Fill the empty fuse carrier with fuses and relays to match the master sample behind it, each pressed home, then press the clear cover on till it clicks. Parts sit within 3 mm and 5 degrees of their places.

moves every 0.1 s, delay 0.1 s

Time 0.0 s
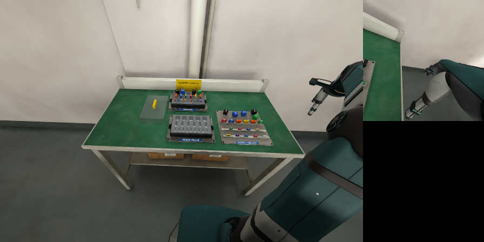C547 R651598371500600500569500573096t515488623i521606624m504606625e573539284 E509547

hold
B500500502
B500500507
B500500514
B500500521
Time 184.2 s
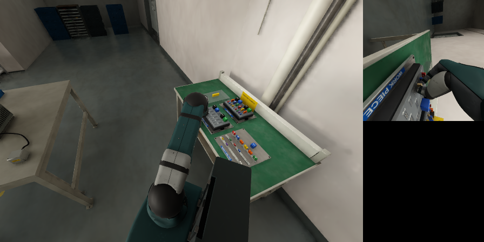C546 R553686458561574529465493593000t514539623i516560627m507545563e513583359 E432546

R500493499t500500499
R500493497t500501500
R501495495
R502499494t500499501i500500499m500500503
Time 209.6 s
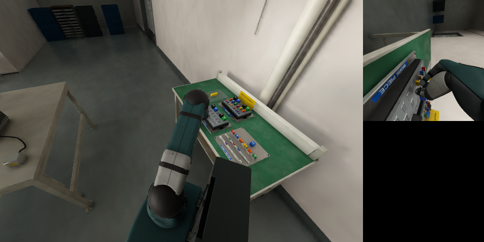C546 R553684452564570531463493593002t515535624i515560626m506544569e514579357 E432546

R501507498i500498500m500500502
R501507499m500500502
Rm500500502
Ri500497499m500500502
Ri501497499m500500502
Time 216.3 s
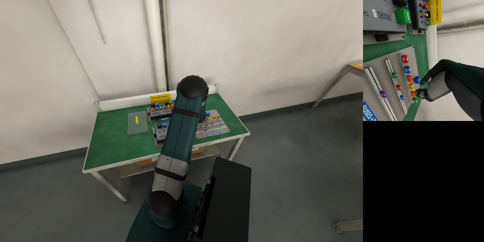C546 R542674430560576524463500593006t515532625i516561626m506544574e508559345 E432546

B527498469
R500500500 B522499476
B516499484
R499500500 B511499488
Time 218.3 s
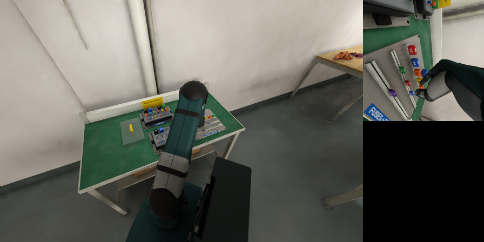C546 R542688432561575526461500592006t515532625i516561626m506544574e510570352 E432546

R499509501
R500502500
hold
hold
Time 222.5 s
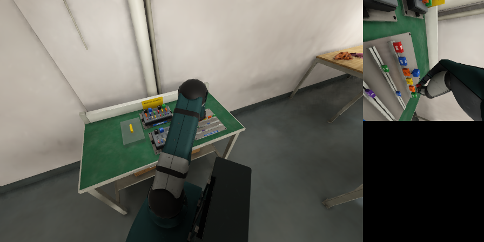C546 R545675442561574526460500592000t515539624i517555626m507545563e509565350 E432546

R514497542
R511499534501500500500
R506500519
R501500506501500500500
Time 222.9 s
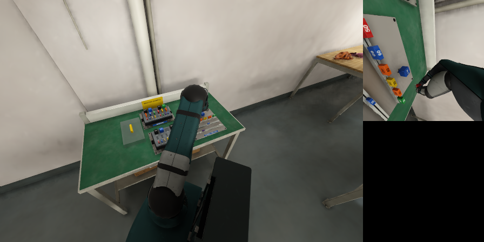C546 R550674456561574526461500592000t515539624i517555626m507545563e511573354 E432546

hold
hold
hold
hold
B499500502
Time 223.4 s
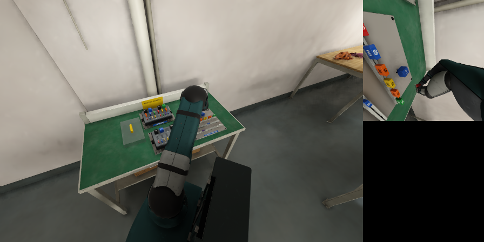C546 R550674456561574527461500592000t515539624i517555626m507545563e511573355 E432546

Rt502507498 B495500506
B489500512
B482500516
B477500519
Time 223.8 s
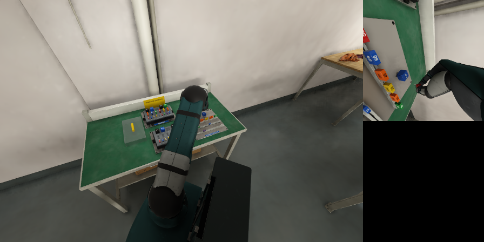C546 R550674456562574527461500592000t515539624i517555626m507545563e512573354 E432546

B472500522
R499500500 B466500528
B461500535
B456500541
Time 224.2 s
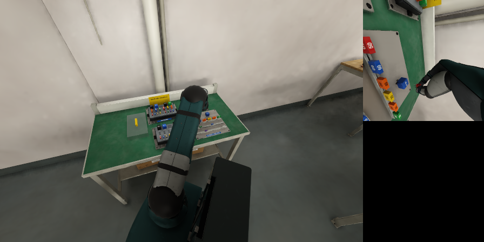C546 R550674456561574527460500592000t515539624i517555626m507545563e512573354 E432546

B452499548
R499500501 B448499555
B444498560
B440498566
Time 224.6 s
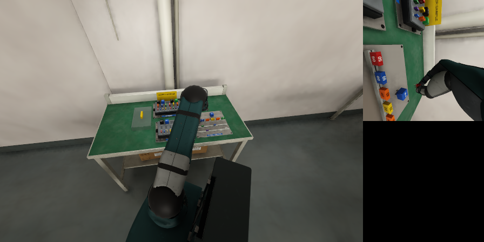C546 R550674456561574527460500592000t515539624i517555626m507545563e512573354 E432546

B438497571
B435497575
R499500500 B432496578
B431496580
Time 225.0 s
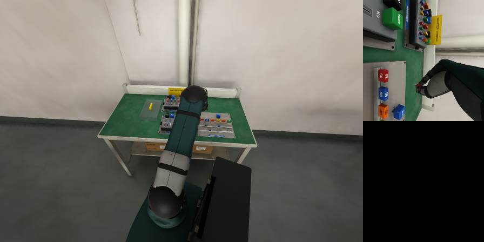C546 R550674456561574527460500592000t515539624i517555626m507545563e512573354 E432546

B430496582
B429495583
B428495585
B428495582
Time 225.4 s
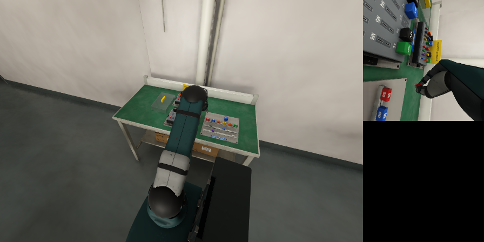C546 R549674456561574527460500592000t515539624i517555626m507545563e512573354 E432546

Rt503507498 B429495582
B430495581
B432495579
B434495577
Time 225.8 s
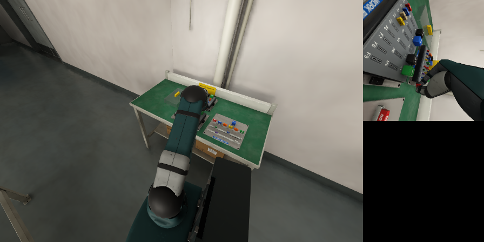C546 R549674456561574527460500592000t516539624i517555626m507545563e512573354 E432546

B436495573
B438495569
B442496565
B446496560
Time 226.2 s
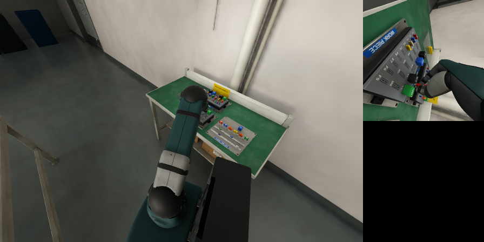C546 R549674456561574527460500592000t516539624i517555626m507545563e512573354 E432546

B450497556
R500500501 B455497550
B460497545
B464498539
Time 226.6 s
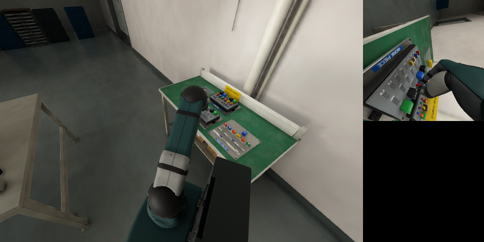C546 R549674457561574527460499592000t516539624i517555626m507545563e511573354 E432546

B470498531
B476498526
R499500500 B481499519
R500500500 B486499511
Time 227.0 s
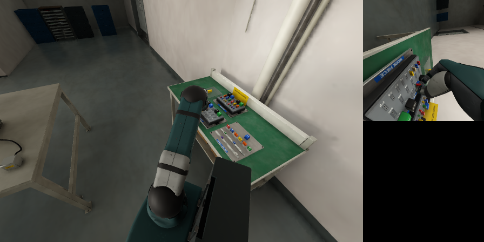C546 R549674457561574527460500592000t516539624i517555626m507545563e511573354 E432546

R502500499 B492499506
hold
hold
R499500501
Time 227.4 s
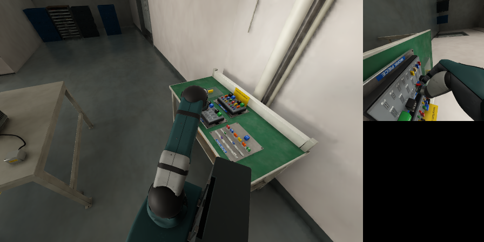C546 R550674456562574527461500592000t516539624i517555626m507545563e511573355 E432546

hold
hold
hold
hold
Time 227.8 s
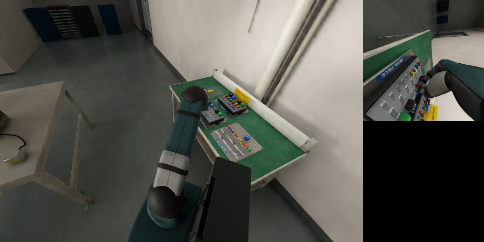C546 R550674456561574527461500592000t516539624i517555626m507545563e511574355 E432546

hold
hold
R501510500503501500500
R501520500505501500500
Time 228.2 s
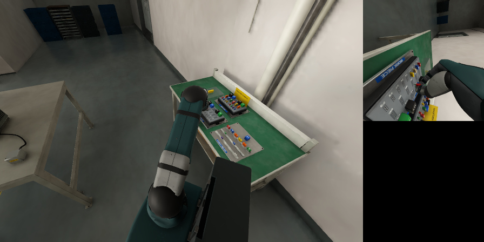C546 R550674457562574527461499592000t516539624i517555626m507545563e511575355 E432546

R501521500505501500500t501507498
R501515500504501500500
R500508500
R500503500501500500500
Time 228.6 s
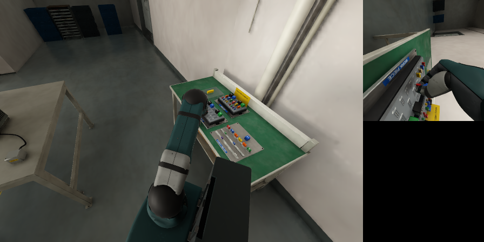C546 R551682457562572531462493592000t516539624i517555626m507545563e512580358 E432546

hold
R500499500
hold
hold
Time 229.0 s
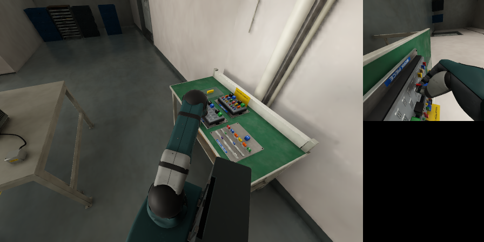C546 R551682457562572531462493592000t516539624i517555626m507545563e512580358 E432546

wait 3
R500502500
R500503499
R500503499500500499500
R500502500
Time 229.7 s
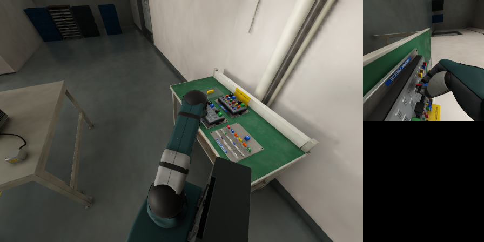C546 R550683456562572531462493592000t516539624i517555626m507545563e512580358 E432546

hold
R500502500500500500500
hold
R501503500
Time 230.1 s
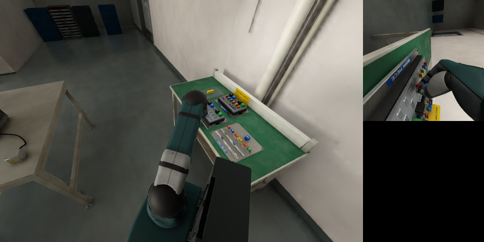C546 R551684457562572531462493592000t516539624i517555626m507545563e512581358 E432546

hold
hold
hold
hold
hold
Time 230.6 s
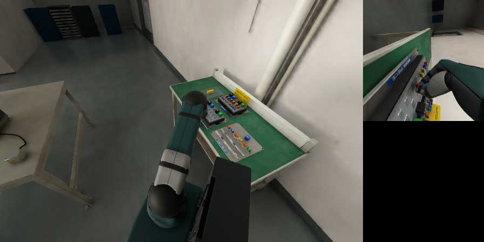C546 R551684457563572531462493592000t516539624i517555626m507545563e513581358 E432546

Rt503513495i502486494m500500501
R500502499t503520492i503479490
R500503499t503521491i503478489
R500505498
